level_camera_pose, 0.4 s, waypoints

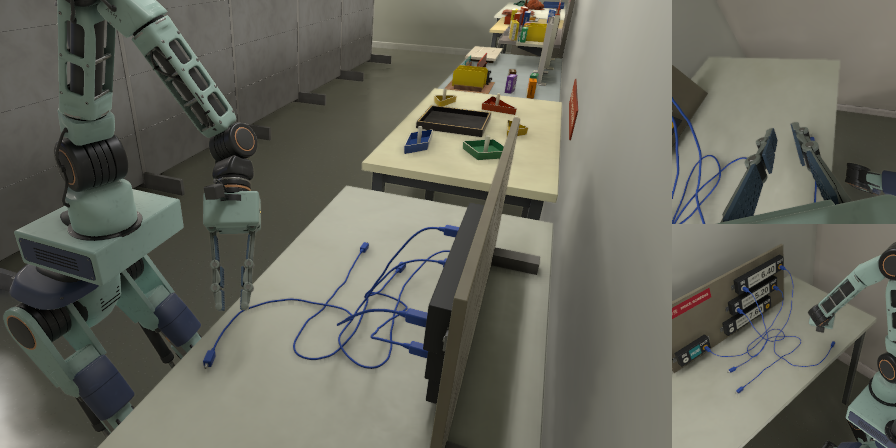R -167 531 705, 5 74 -67, -100 0 -8, 28. Base. Camera 666, 1 48 88, 100 -2 0
R458633426505574433400500492028 B500500500

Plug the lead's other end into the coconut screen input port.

R446646434496585447400500508028
